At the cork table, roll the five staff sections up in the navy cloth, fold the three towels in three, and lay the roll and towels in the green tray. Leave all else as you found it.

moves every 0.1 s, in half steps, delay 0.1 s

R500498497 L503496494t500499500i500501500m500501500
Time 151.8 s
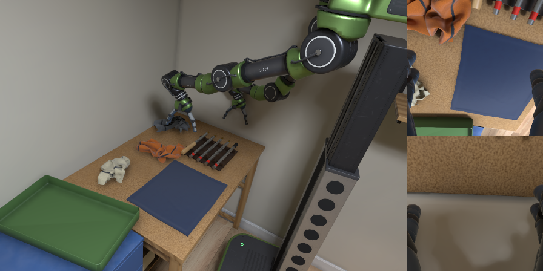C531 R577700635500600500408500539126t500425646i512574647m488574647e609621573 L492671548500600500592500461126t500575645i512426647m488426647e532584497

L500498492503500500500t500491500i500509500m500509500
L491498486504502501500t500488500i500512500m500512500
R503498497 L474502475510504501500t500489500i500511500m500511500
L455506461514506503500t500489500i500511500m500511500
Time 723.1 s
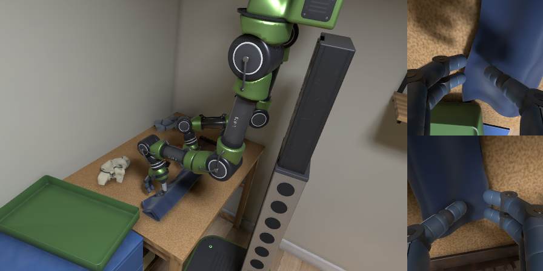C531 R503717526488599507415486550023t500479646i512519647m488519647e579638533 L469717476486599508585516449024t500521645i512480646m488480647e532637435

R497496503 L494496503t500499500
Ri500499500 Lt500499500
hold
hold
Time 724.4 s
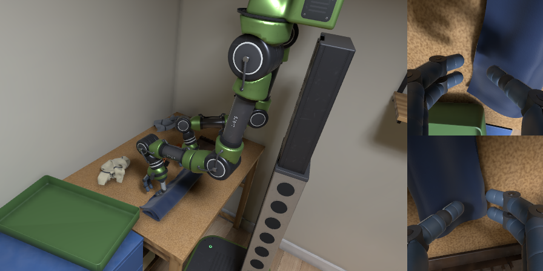C531 R502717527488599507415486550026t500478645i512521647m488521647e578638533 L468717477486599508585516449026t500522646i512479646m488479647e531637435

R480508511500500497500 L489508506
R476510516500500497500 L484510510499500496500
R475510517 L484512510
R475512517499500499500 L482512513
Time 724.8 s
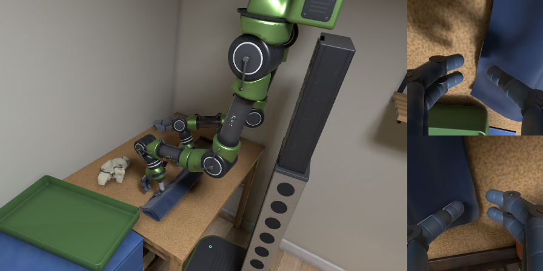C531 R498719530490599507415488550026t500478645i512521647m488521647e572637533 L465719478488599507585514449026t500522646i512479646m488479647e526637438

R475514514499500499500 L483512511499500499500
R475514514497500497500 L480514511499500499500
R477516514 L482516510497500497500
R479520513 L482520510
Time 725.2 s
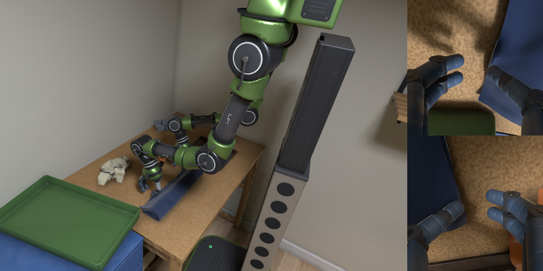C531 R494721532491599505414489551026t500478645i512521647m488521647e567637533 L462721480489599506585512449026t500522646i512479646m488479647e523636441

R480522511500500497500 L483522511497500497500
R480522511 L483522511
R482518513 L483518511
R482514513499500499500 L484512510
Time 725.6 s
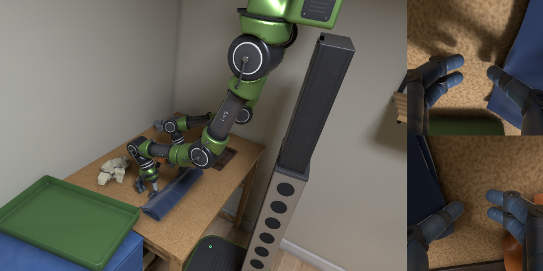C531 R490726535492600505414491551026t500478645i512521647m488521647e559635534 L459726482491599505585510449026t500522646i512479646m488479647e515634445

R486508509 L486506509
R489504506 L492504506
L494502503
hold
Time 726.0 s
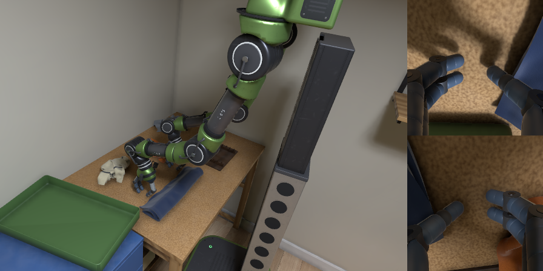C531 R487727536493600504414492551026t500478645i512521647m488521647e555634535 L456727484491599505585510449026t500522646i512479646m488479647e512633447

hold
hold
R503490500501500504500
R506480500500500508500
R511460503500500517500
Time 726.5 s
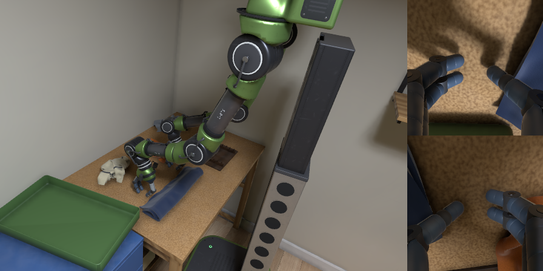C531 R487726536491599505414490551026t500478645i512521647m488521647e557635535 L456727484491599505585510449026t500522646i512479646m488479647e512633447

R518446507499498524500 L503498500
R526442511494496531500
R533450515490494535500
R541460521485494535500
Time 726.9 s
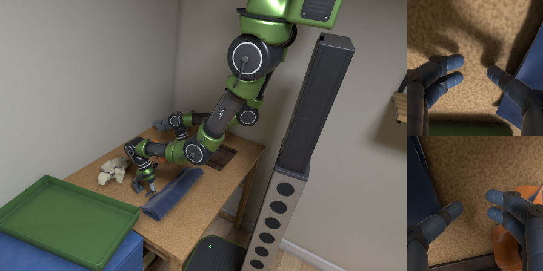C531 R490718537478597502416479550026t500478645i512521647m488521647e568637534 L456727484491599505585510449026t500522646i512479646m488479647e512633447

R547468527482492535500
R552474529479492535500
R557480534478490534500
R560486534478490534500
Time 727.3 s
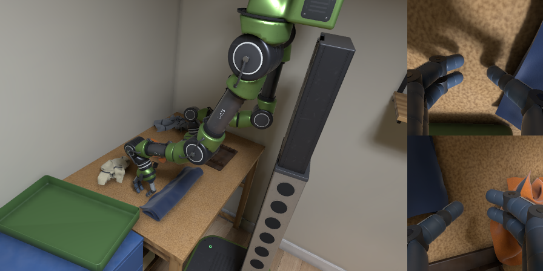C531 R497712541458590490419468549026t500478645i512521647m488521647e585637531 L456727484491599505585510449026t500522646i512479646m488479647e512633447

R561490532479490533500
R562496531478490531500
R561500529476488530500
R561502529475486528500
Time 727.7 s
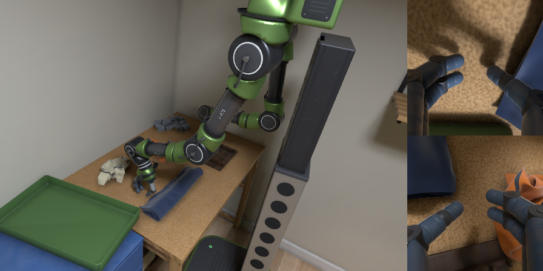C531 R509711548441576473424458549026t500478645i512521647m488521647e595636522 L456727484491599505585510449026t500522646i512479646m488479647e512633447

R561504529473486527500
R561504529473486527500
R561506527473486527500
R558508524476486524500
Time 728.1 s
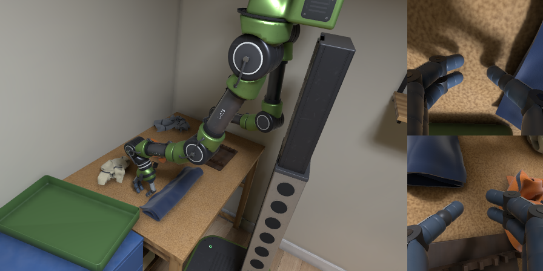C531 R519711552433560457427454550026t500478645i512521647m488521647e589636520 L456727484491599505585510449026t500522646i512479646m488479647e512633447

R554508522477486520500
R540506517483490514500
R528504511489492509500
R516502504494496506500
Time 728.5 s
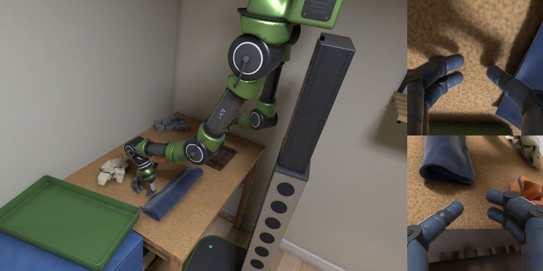C531 R526712555430548447429452551026t500478645i512521647m488521647e585637524 L456727484491599505585510449026t500522646i512479646m488479647e512633447

hold
hold
hold
R499498496503500497500t500495500i500505500m500504500 L501498499t500504500i500496500m500496500
R497498492504502496500t500487500i500513500m500513500 L501496499t500513500i500487500m500487500
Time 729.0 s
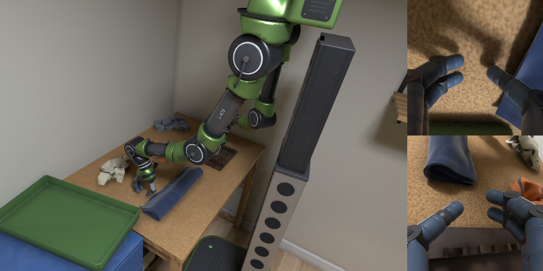C531 R527712556430545445429452551026t500478645i512521647m488521647e584637525 L456727484491599505585510449026t500522646i512479646m488479647e512633447

R491496483507504493500t500480500i500521500m500520500 L501490499501500501500t500520500i500479500m500480500
R487492473511508489500t500475500i500525500m500525500 L503486497503500503500t500525500i500475500m500475500
R483490466514510486500t500474500i500527500m500527500 L504482496503500503500t500526500i500473500m500473500
R481488459517512483500t500473500i500527500m500527500 L506480497504500504500t500526499i500477500m500473499
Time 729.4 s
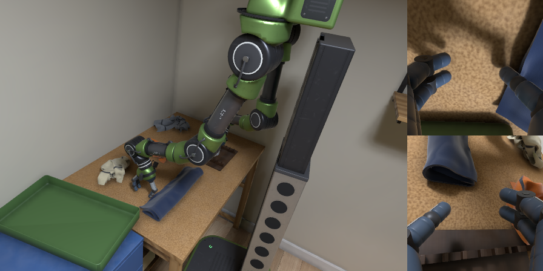C531 R525712554431550448428453551064t500458646i512540647m488540647e586637522 L456726484490599505585511449064t500542646i512460647m488460647e513633447

R479490456517514483500t500477500i500524499m500524499 L507478496503500506500t500522499i500481500m500476499
R477490458520514483500 L508478494503500506500t500515499i500487500m500486499
R476492456518512482500m500507499 L507476496503500506500t500509500i500490500m500493500
R476492456518510482500i500502500 L508474494503500506500t500505500m500498500
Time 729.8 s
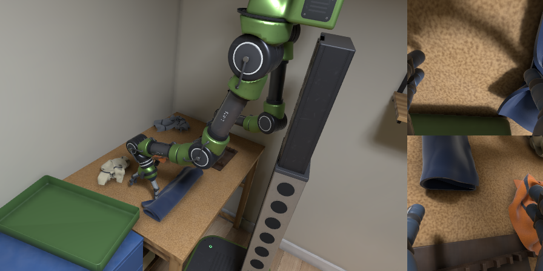C531 R521710546434564461426456551126t500427646i512571647m488571647e596634514 L457722483487599508585515449124t500571645i512432647m488429646e518635443

R476492456518510482500 L511472494504500507500
R477492455518510482500 L516470493504500507500
R476494456518508482500 L517470491504500507500t500499500
R477494455517508480500 L518470490504500507500
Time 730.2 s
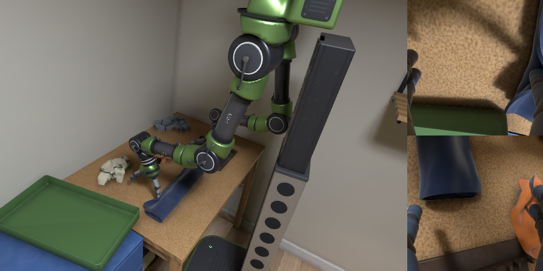C531 R517710540440574471425458551126t500427646i512572647m488572647e603633516 L459718482484598510584519450126t500575646i512428647m488428647e523636441

R477496455517508480500 L518476490504500507500
R477496458517508480500 L521480490
R479498459517508480500 L523486489
R479498459517506480500 L525488489501500501500
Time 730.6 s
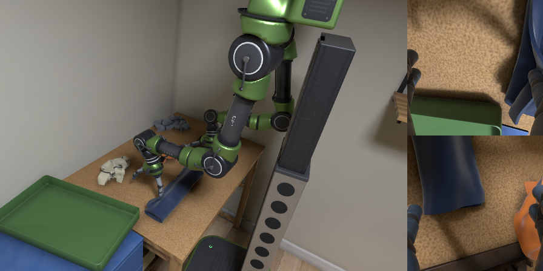C531 R513709532448584482422462550126t500427646i512572647m488572647e607633523 L462713481480597512584523450126t500573646i512428647m488428647e529637437

R477500461515506479500 L528492486
R480502460517506477500 L531492486
R480502460517506477500 L534494483
R481504462517506477500 L535496481
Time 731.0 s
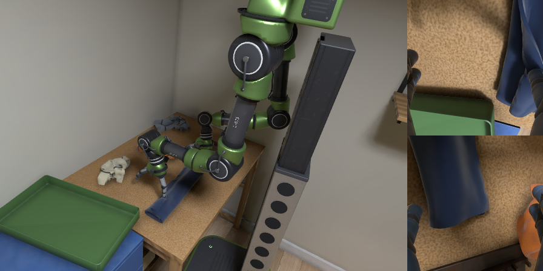C531 R509710526459591493420467550126t500427646i512572647m488572647e602635531 L466712479480597512583524450126t500573646i512428647m488428647e533637434

R480506460515504479500 L538500479
R483508460514504477500 L538502479
R483512463513504479500 L539508477499500499500
R487512468511504480500 L538510479497500497500
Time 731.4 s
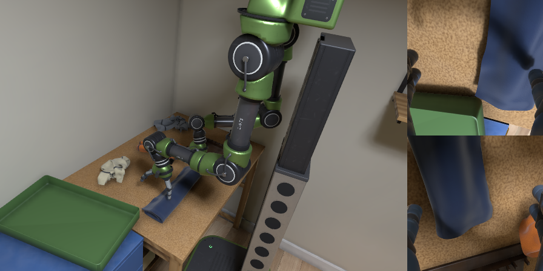C531 R506711519473596505417474550126t500427646i512572647m488572647e589637534 L473711475480597512583524450126t500574646i512428647m488428647e540638429

R490512476508504486500 L531510483499500496500
R494508483507502490500 L523506489
L513504493499500499500
hold
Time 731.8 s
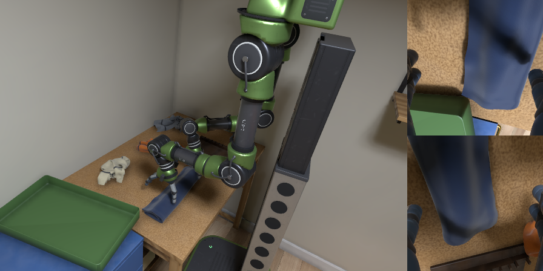C531 R504713515481598510416479550126t500427646i512572647m488572647e583638533 L477713472481598511584522450126t500574646i512428647m488428647e543637427

hold
L503498500
hold
hold
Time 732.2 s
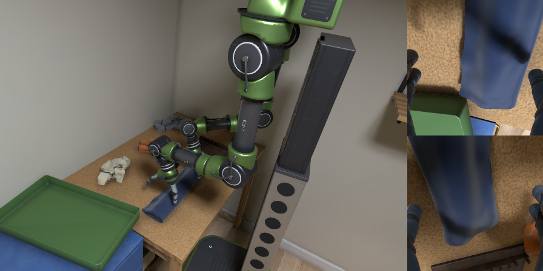C531 R504713515482598511416479550126t500427646i512572647m488572647e582638533 L478713472481598511584521450126t500574646i512428647m488428647e543637427

R501502499499500499500t500502501i500498501m500498501 L504502499t500498501i500501500m500502501
R501504499497500497500t500510503i500492502m500491502 L506504497500500497500t500490503i500507502m500508502
R503512500497500494500t500503501i500498501m500497501 L511512494499500496500t500497501i500502501m500503501
R503518500494500492500t500511503i500492502m500491502 L513518493496500493500t500490502i500507502m500508502
R503528500494500489500t500498499i500501499m500501499 L514528491494500492500t500502499i500499499m500499499
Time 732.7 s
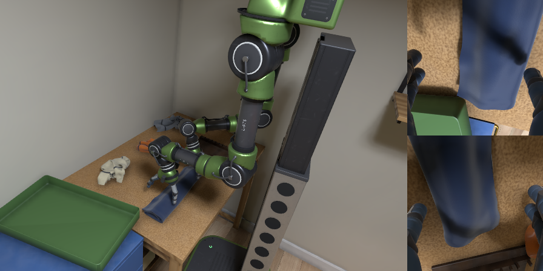C531 R504714515484598510416481550117t500433648i512568648m488567648e581638533 L479714472483598510584520450118t500568648i512432648m488433648e543637427

R501534499493500487500t500507501i500494501m500494501 L513534493493500487500t500493501i500506501m500506501
R500540500491500486500t500495498i500503499m500503499 L510540496491500486500t500503499i500497499m500497499
R500542500491500486500t500505501i500497501m500496501 L506542497491500486500t500505497i500497498m500496498
R501542501491500486500t500493497i500505498m500506498 L503542500490500484500t500507497m500495498
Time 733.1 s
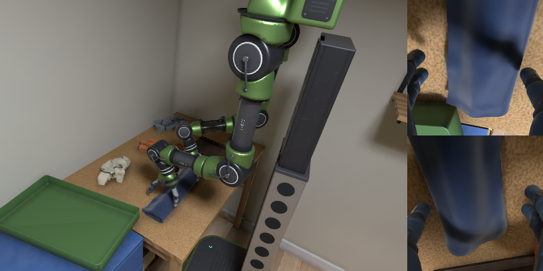C531 R504720515491599506414489551111t500436648i512565649m488564648e576637532 L481720470489599507585513449112t500564648i512435649m488436648e540638429

R501538501493500487500i500504498 L501538499490500484500
R500530500494500492500 L500530500493500487500
R503522500496500493500 L500520500496500490500i500499500
R501512499 L503510500
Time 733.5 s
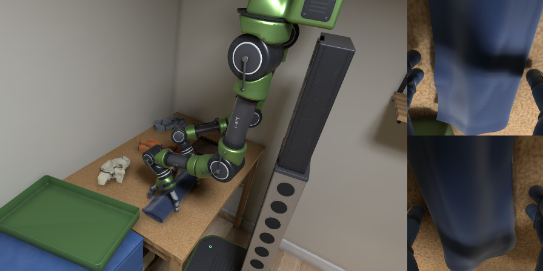C531 R504727515499600501414498551121t500430646i512569647m488568647e569637531 L481727470498600501586502449122t500570645i512431647m488431647e533637434

L503504500
hold
hold
hold
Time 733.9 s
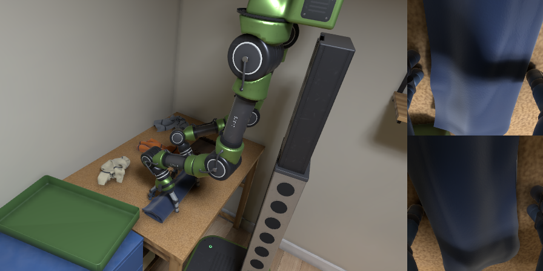C531 R504729515500600500414500551123t500429645i512570647m488569646e567637531 L481728470500600500586500449123t500571645i512430647m488431646e531637435

Rt500509500i500492500m500491500 Lt500491500i500508500m500509500
Rt500512500i500488500m500488500 Lt500487500i500512500m500512500
R503498500t500512500i500489500m500488500 L504500499t500487500i500511500m500512500
Rt500512500i500489500m500488500 Lt500488500i500511500m500512500
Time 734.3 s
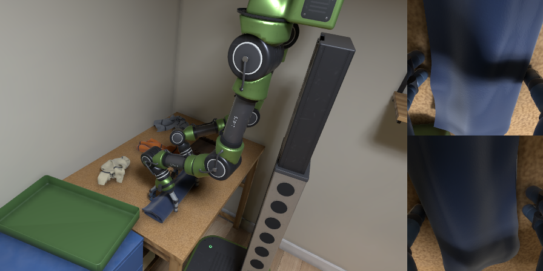C531 R504729515500600500414500551108t500437646i512562647m488561647e567637531 L481728470500600500586500449108t500563645i512438647m488439647e531637435

R504498499t500512500i500489500m500488500 Lt500487500i500512500m500512500
Rt500512500i500489500m500488500 Lt500487500i500512500m500512500
R504500499501500501500t500512500i500489500m500489500 L501498499t500489500i500511500m500511500
Rt500505500i500495500m500495500 L501498499500500503500t500495500i500505500m500505500
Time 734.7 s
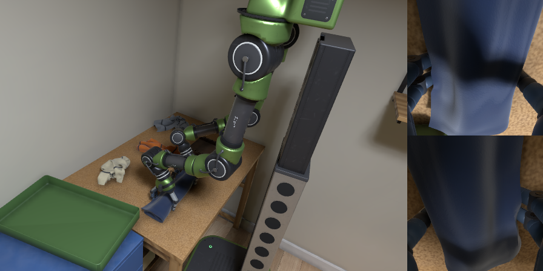C531 R505728514500600500414500551080t500451646i512549647m488547647e567637531 L481729470500600500586500449079t500548645i512452647m488453647e531637435

R504500499t500505500i500495500m500495500 L504498499t500499500i500505500m500505500
R504498499501500504500t500501500i500500499m500499500 L506498497501500504500
R506496497504500507500t500506500i500496500m500496500 L507496496504500507500t500499500
R508494497506500511500t500511499i500492500m500491500 L507492496507500510500t500499500i500505500
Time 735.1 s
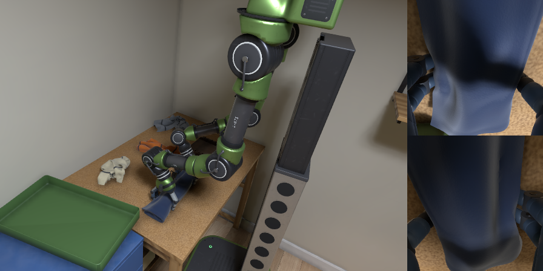C531 R505728514499600501414499551071t500455646i512544647m488543647e568637531 L481728470499600500586501449075t500547645i512455647m488456647e532637435

R510494496507500513500t500515498i500489499m500488499 L510492496507500513500t500499500m500504500
R510492496507500513500t500515498m500488499 L510492496507500513500t500499500
R508492494509500514500t500515498i500489499m500487499 L510494496509500514500i500500499m500501500
R508492494509502517500 L510492493510500516500t500493500i500504500m500504500
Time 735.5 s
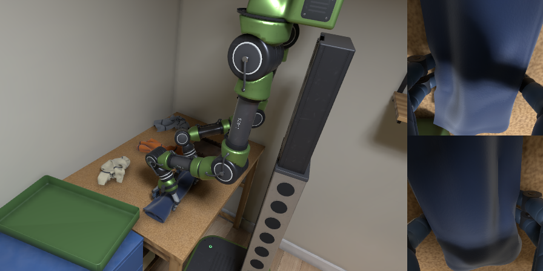C531 R506728514493600505414491550068t500457645i512542646m488543647e574637532 L482727469493600504586508449075t500548645i512456647m488457647e537638431

R510492496511502520500t500512498i500489499m500488498 L508492494511500520500t500488499i500508499m500508499
R510492496513500521500t500508499m500491499 L511490494513500521500t500484499i500511500m500512499
R511492494513500524500t500505500i500495500m500494500 L511492494513500524500t500486499i500512499m500512499
R511494494513500524500t500503501i500497500 L513492493513500524500t500490499i500510499m500510499
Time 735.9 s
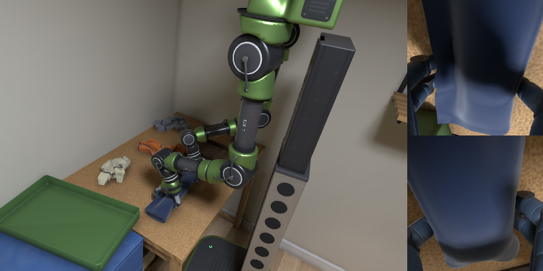C531 R507726513482598511416479550049t500468644i512534646m488534646e581638533 L483726469482598511584521450058t500537645i512462646m488463646e545637426

R513494493514500525500t500502501m500496500 L513494493514500525500t500494499
R511494494514500525500t500501500 L513494493514500525500t500496500i500505500m500506500
R510496496510500518500t500501500i500499500m500497500 L510496496511500520500t500498500
Lt500499500m500504500
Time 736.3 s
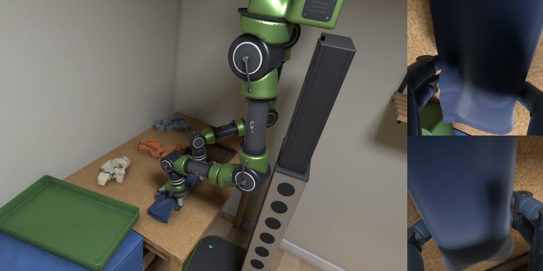C531 R508725512468593519420463547047t500468645i512532646m488533646e589637535 L485725468468593518580537453048t500532644i512467646m488467646e554635419

R501498499501500504500m500498500
Rt500500501 Lt500500501i500502500
L500500500i500501500m500502500
hold
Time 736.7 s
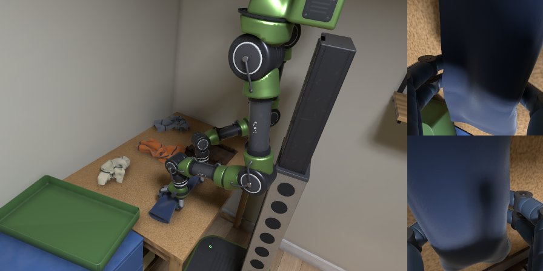C531 R509724512464591521422458546047t500468645i512532646m488532647e591637537 L485724468464591521578542454048t500533645i512468646m488468647e557635417

Lt500499500
Rt500501499
hold
hold
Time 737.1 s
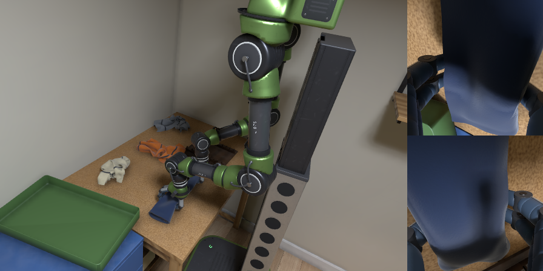C531 R509724512464591521422458546048t500467646i512532646m488532647e591637537 L485724468464591521578542454049t500534646i512468646m488468647e557635417

hold
Li500501500
Ri500500501m500499500
R503498500499500499500t500494501i500506501m500506501
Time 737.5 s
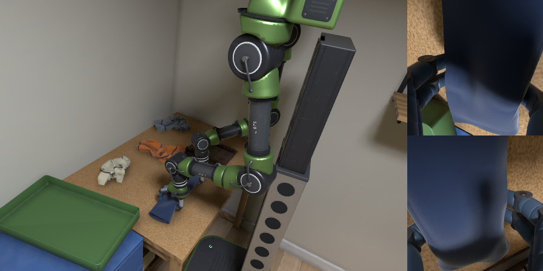C531 R509725512464591521422458546048t500467645i512532646m488532647e591637537 L485724468464591521578542454049t500534646i512468647m488468647e557635417

R503498500499500496500t500484501i500516501m500516501
R501498499497500494500t500478500i500521500m500521500
R500498500497500494500t500481499i500517499m500517499
R501500499497500494500t500485499
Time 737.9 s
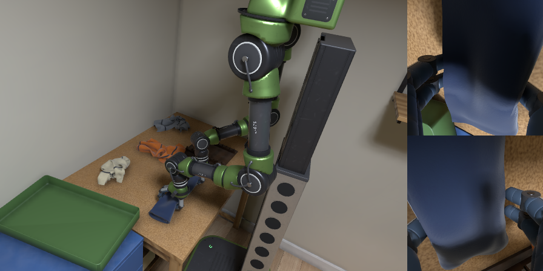C531 R509724512466592521421460547073t500455646i512546648m488546648e590637536 L485724468464591521578542454049t500534646i512468647m488468647e557635417

R503502500497500494500t500487498
R503502500497500494500t500489499
R503502500497500494500t500489498
R504502499497500494500
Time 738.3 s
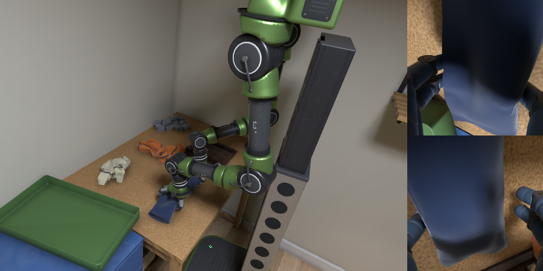C531 R509724512469593519420464548093t500444645i512555646m488555647e589637536 L485724468464591521578542454049t500534646i512468647m488468647e556635417

R504502499497500494500
R503500500497500494500
R503500500497500494500t500499500
R501498501497500494500t500504501
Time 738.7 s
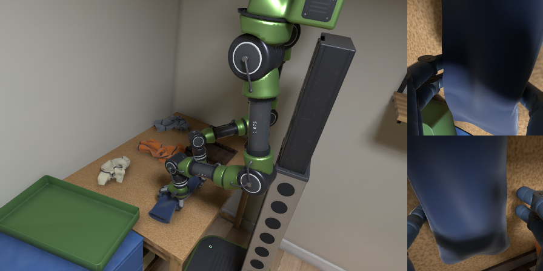C531 R509724512472595517418468548101t500437644i512555646m488555647e588637535 L485724468464591521578542454049t500534646i512468647m488468647e556635417

R501498499496500496500t500506501
R501498499497500497500t500506501
hold
hold
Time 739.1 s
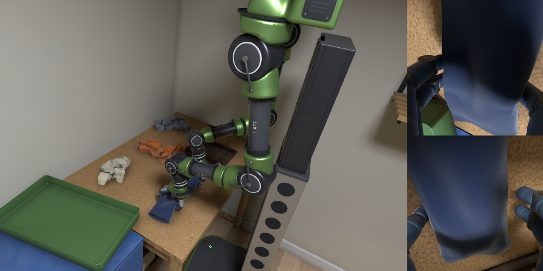C531 R509724512475596515418471549096t500442645i512555646m488555647e587637535 L485724468464591521578542454049t500534646i512468647m488468647e557635417

Ri500501500m500501500
R506494500t500492500i500510500m500509500
R514486500t500490500i500511500m500510500
R525472506i500508500
R534462517497500503500
